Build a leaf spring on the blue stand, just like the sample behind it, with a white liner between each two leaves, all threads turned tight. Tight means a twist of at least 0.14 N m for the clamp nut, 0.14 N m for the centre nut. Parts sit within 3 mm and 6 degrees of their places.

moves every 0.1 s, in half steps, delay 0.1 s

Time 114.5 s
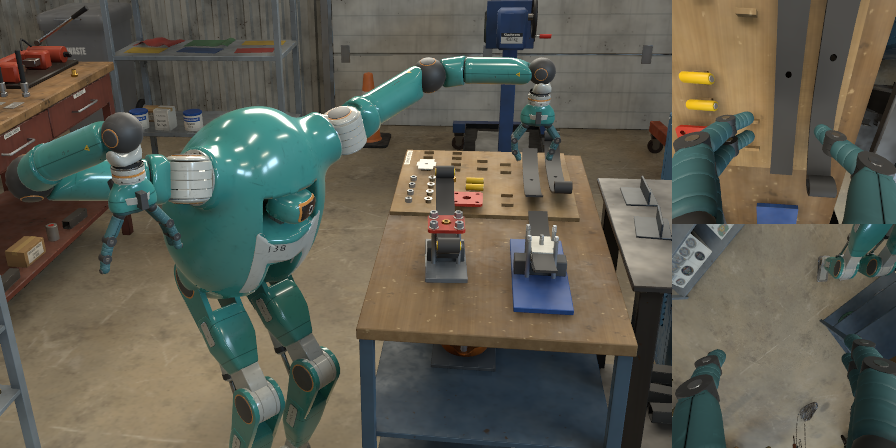C525 R404668585500600500573500569126t500425646i512574647m488574647e346642618 L632696776497600500599502484066t500542645i512459647m488459647e560640787

L508544551
L505536528
L504526514
L500514504
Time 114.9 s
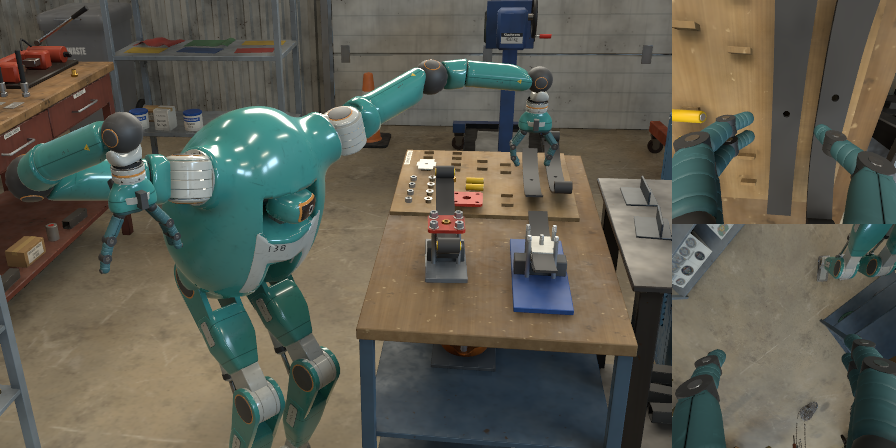C525 R404668585500600500573500569126t500425646i512574647m488574647e346642618 L634705788498600500599502484066t500542645i512459647m488459647e561641786

hold
L500500500
hold
hold
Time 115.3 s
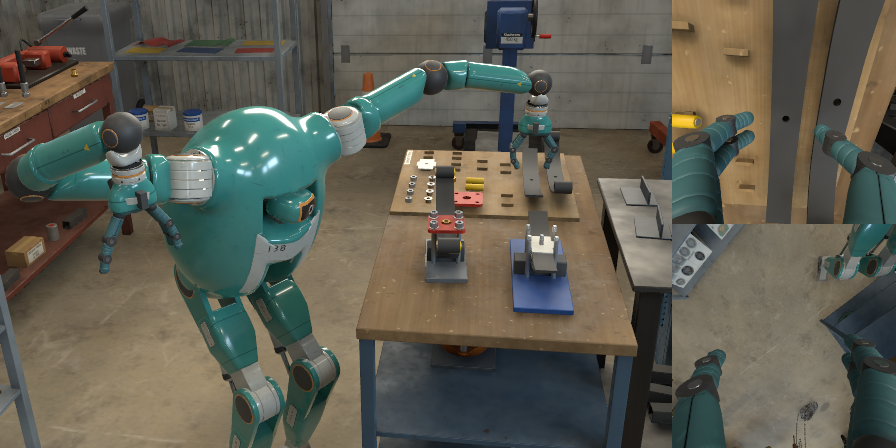C525 R404668585500600500573500569126t500425646i512574647m488574647e346642618 L634707788498600500599502484066t500542645i512459647m488459647e561641786

hold
L500520496502502499500t500495500i500505500m500505500
L503540492
L503544492t500495500i500505500m500505500
L501540497i500502500m500502500
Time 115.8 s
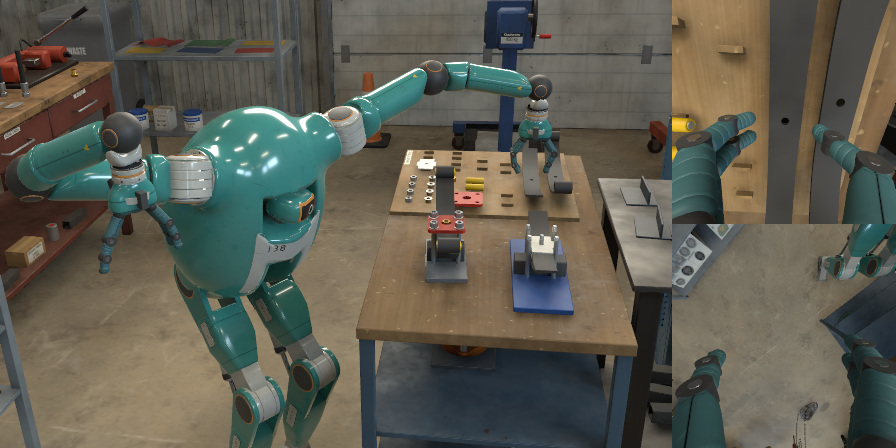C525 R404668585500600500573500569126t500425646i512574647m488574647e346642618 L634711787498600501599502483060t500539645i512462647m488462647e562642785

L499532498t500489499i500508499m500508499
L500520500t500497500i500502500m500503500
L500510500t500491499i500508499m500508499
Lt500504500i500498500m500498500
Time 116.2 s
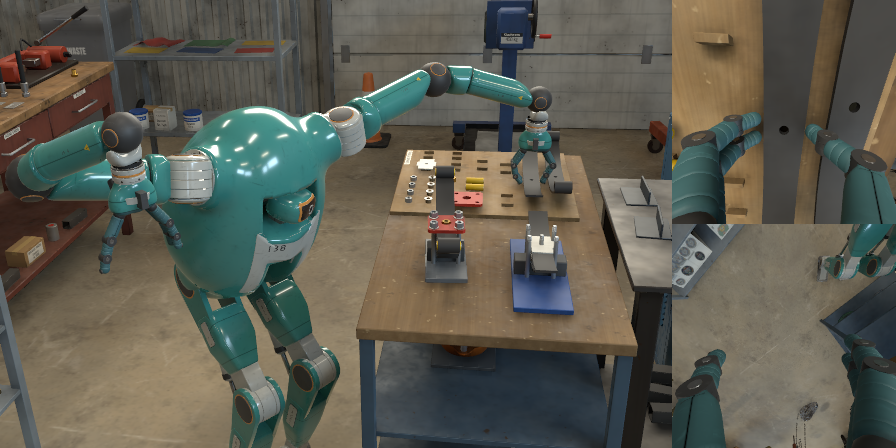C525 R404668585500600500573500569126t500425646i512574647m488574647e346642618 L634718787498600501599502483047t500532645i512468646m488468646e563642784

hold
hold
hold
hold
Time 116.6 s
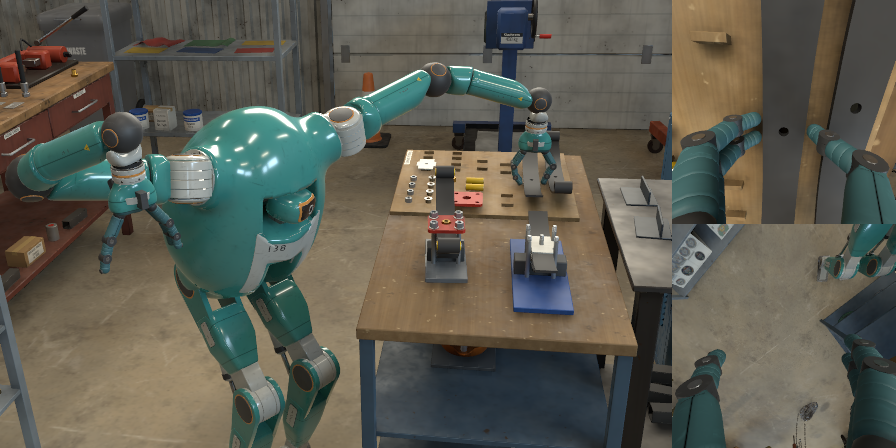C525 R404668585500600500573500569126t500425646i512574647m488574647e346642618 L634718787498600501599502483052t500535645i512466646m488466646e563643784

hold
Lt500496500i500505500m500505500
hold
Lt500496500
Lt500496500i500505500m500505500
Lt500496500m500499500
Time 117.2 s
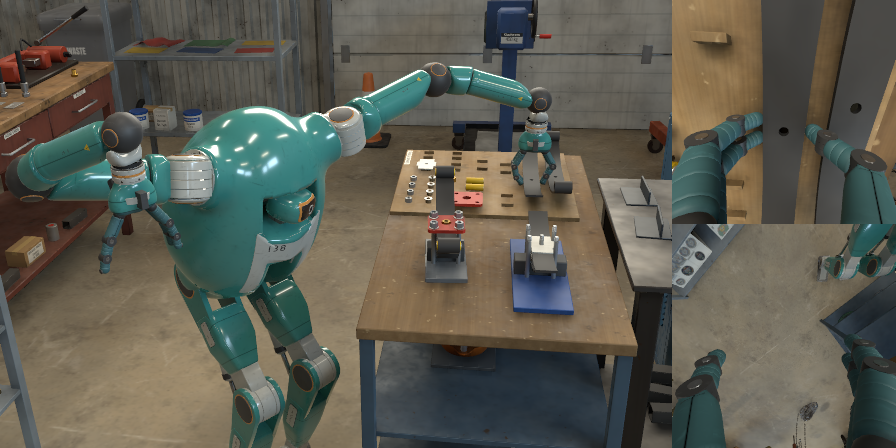C525 R404668585500600500573500569126t500425646i512574647m488574647e346642618 L634718787498600501599502483045t500532645i512470646m488470646e563642784

Lt500501500i500500501m500500501
Lt500490498i500507498m500508498
Lt500479493i500516495m500517495
Lt500472489i500523492m500523492
Li500522493m500522493
Lt500472489i500523493m500523493
hold
Lt500473490
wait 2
L500492500
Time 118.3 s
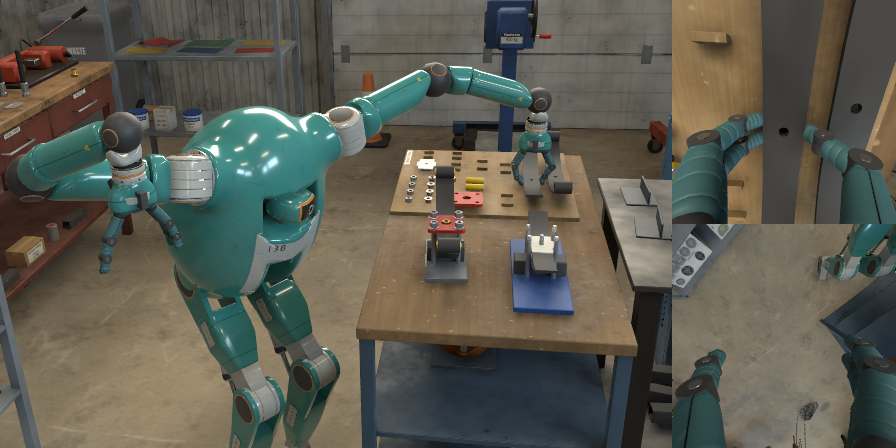C525 R404668585500600500573500569126t500425646i512574647m488574647e346642618 L634718787498600501599502483039t500528644i512472646m488472646e563643784

L500484500
L500472500
L500460494
L496440476
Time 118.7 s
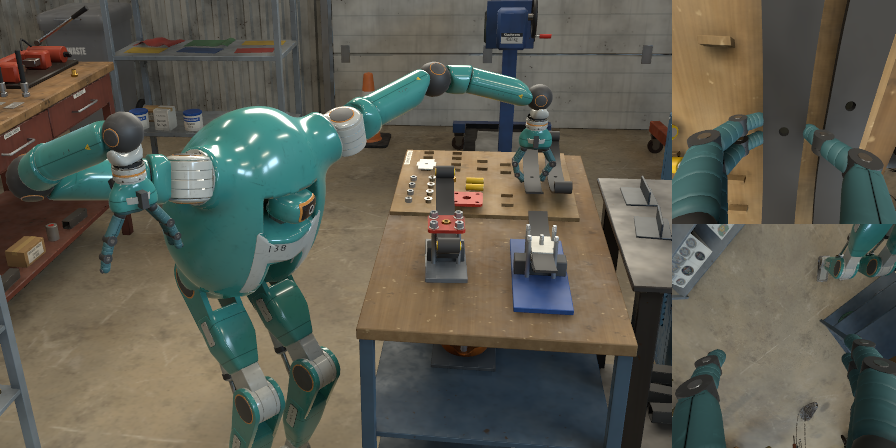C525 R404668585500600500573500569126t500425646i512574647m488574647e346642618 L634715787498600501599502483039t500528645i512472646m488472646e562642784

L491430454
L487432432
L483440414498500501500
L481448404
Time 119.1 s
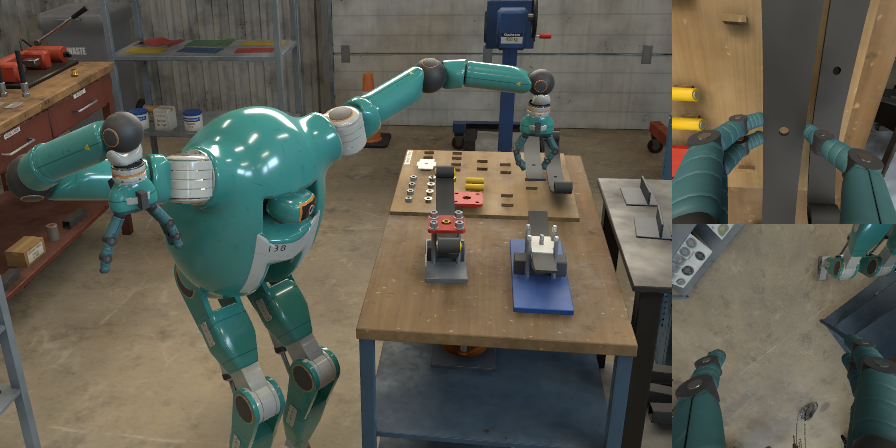C525 R404668585500600500573500569126t500425646i512574647m488574647e346642618 L632702776499600501599501483039t500528645i512472646m488472646e560640787

L481454404
L481460402
L480464400
L481466397
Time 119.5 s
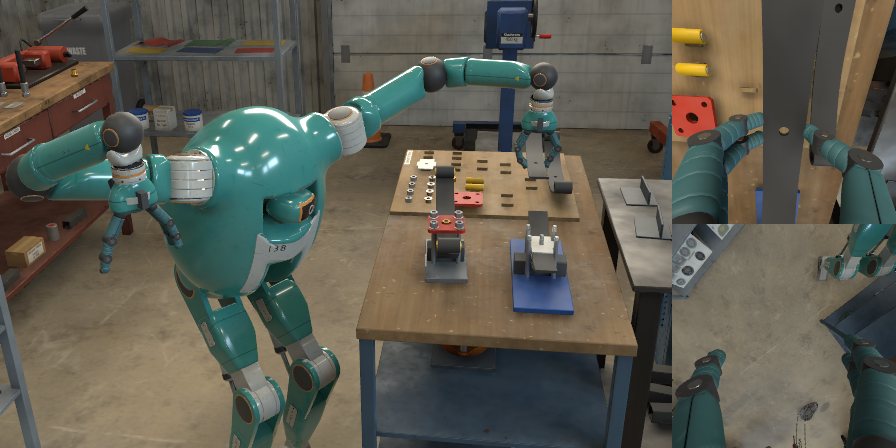C525 R404668585500600500573500569126t500425646i512574647m488574647e346642618 L628693755498600501599502483039t500528645i512473646m488472646e561639785

L481468397
L479470398
L479472398
L481474397
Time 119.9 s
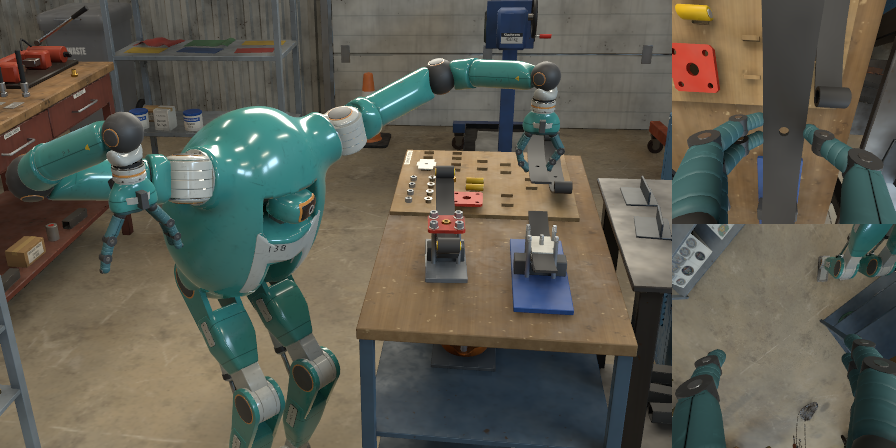C525 R404668585500600500573500569126t500425646i512574647m488574647e346642618 L624687733499600501599502483039t500528645i512473646m488472646e566639778

L478476396e525490446
L478478396e522486443
L480478396e523488436
L479484398e522492432
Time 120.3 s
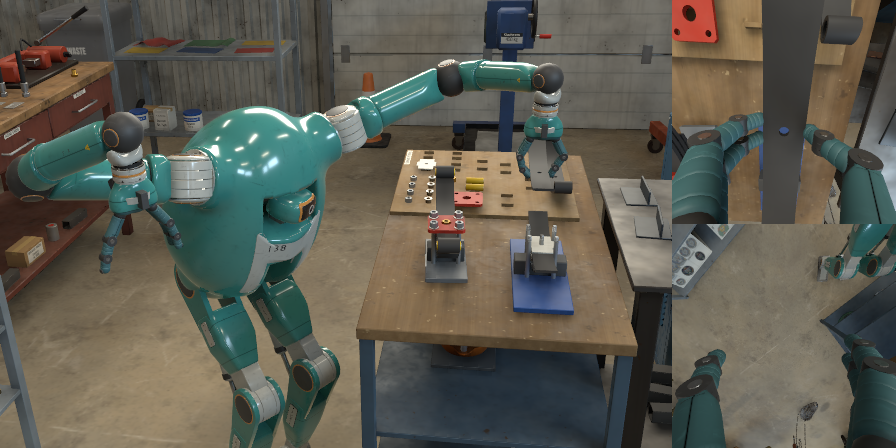C525 R404668585500600500573500569126t500425646i512574647m488574647e346642618 L620683710498600501598502483039t500528645i512473646m488472646e572637767

L479486398498500501500e518490430
L480488396
L480488396
L478492396
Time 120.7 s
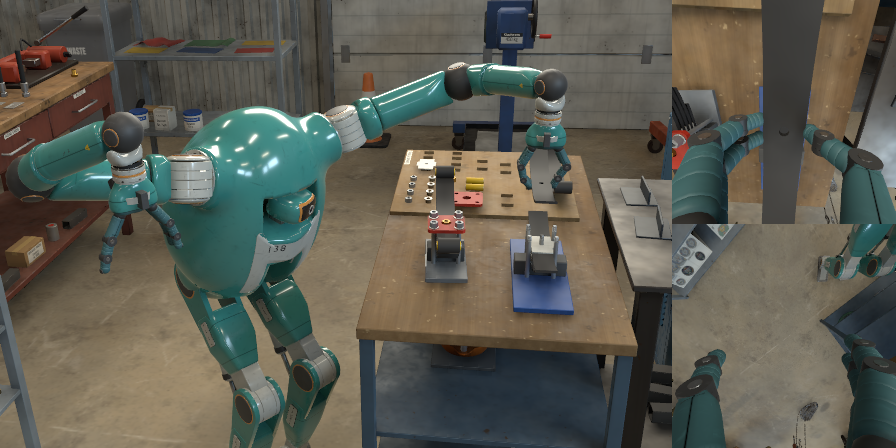C525 R404668585500600500573500569126t500425646i512574647m488574647e346642618 L615681688498600501598502483039t500528645i512473646m488472646e576636751

L479498398
L478506401
L480514406
L485524424499500498500
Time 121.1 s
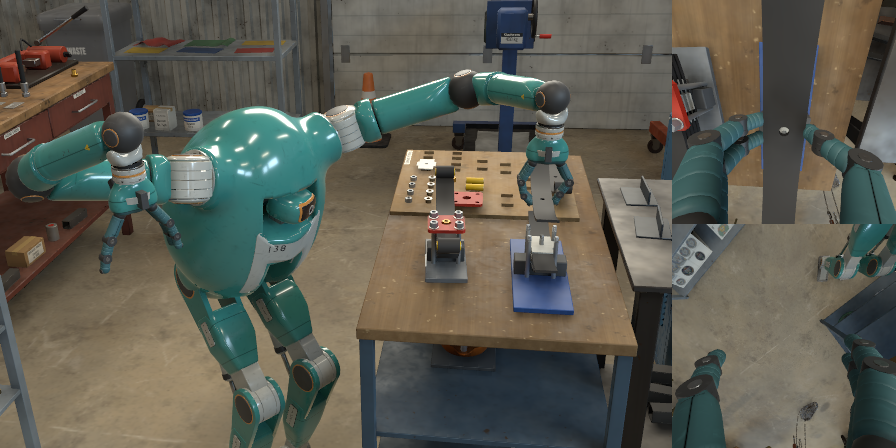C525 R404668585500600500573500569126t500425646i512574647m488574647e346642618 L611682666498600501598503483039t500528645i512473646m488472646e578636732

L488530444
L493528473
L498522490
L499510498
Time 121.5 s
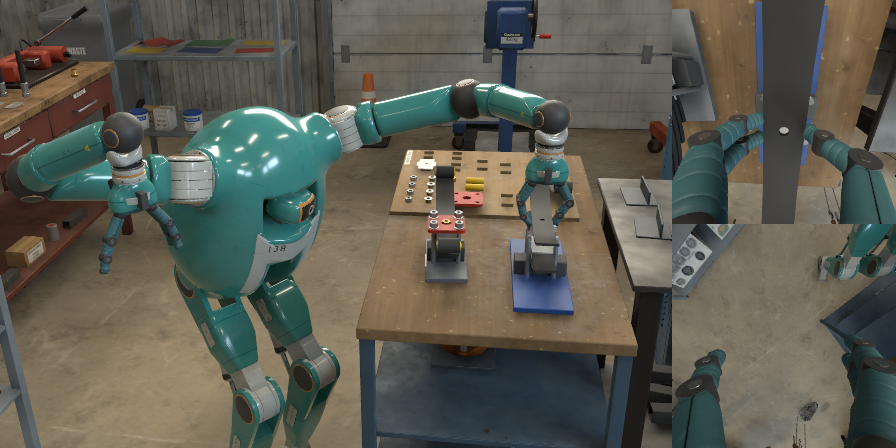C525 R404668585500600500573500569126t500425646i512574647m488574647e346642618 L609689655498600501599502483039t500528645i512473646m488472646e577639721

hold
hold
hold
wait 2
L500496500504498498500
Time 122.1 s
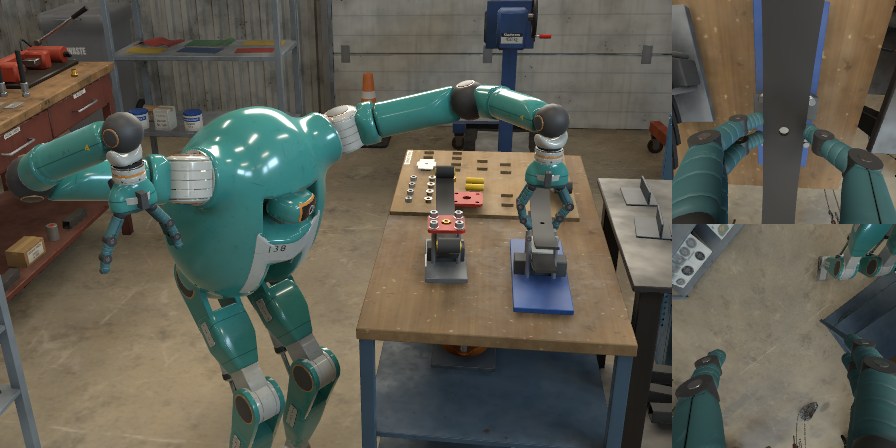C525 R404668585500600500573500569126t500425646i512574647m488574647e346642618 L609691655498600501599502483039t500528645i512473646m488472646e577640721

L502498499
L500502500
L501504502
L499504503
